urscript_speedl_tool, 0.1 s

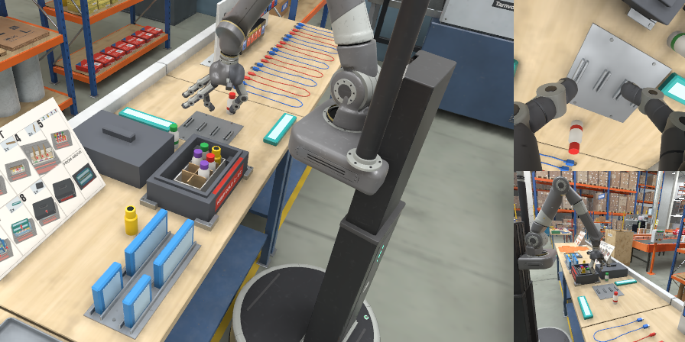R -24 802 1365, -5 100 7, -100 -5 -7, 48, tips 0 -37 175, 30 123 159, 0 35 178, -30 125 157. Base. Camera 965, 7 61 79, 99 -12 0

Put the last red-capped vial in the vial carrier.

speedl(in_tool([-0.266, -0.056, 0.014, 0.02, 0.10, 0.08]), a=5)
rq_move(174)
set_thumb([0.000, 0.000, 0.000])
set_index([0.000, 0.000, 0.000])
set_middle([0.000, 0.000, 0.000])
set_ring([0.000, 0.000, 0.000])
set_base([0.000, 0.000, 0.00])
